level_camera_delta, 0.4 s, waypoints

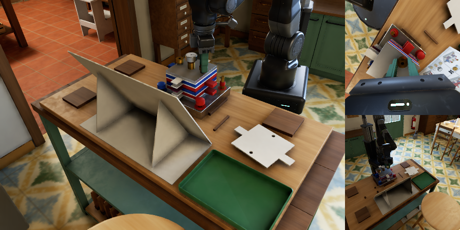R 78 475 858, 0 100 0, 7 0 -100, 27. Base. Camera 645, -4 62 78, 100 6 0

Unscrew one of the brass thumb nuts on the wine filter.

R498500500500499500512 B500500500
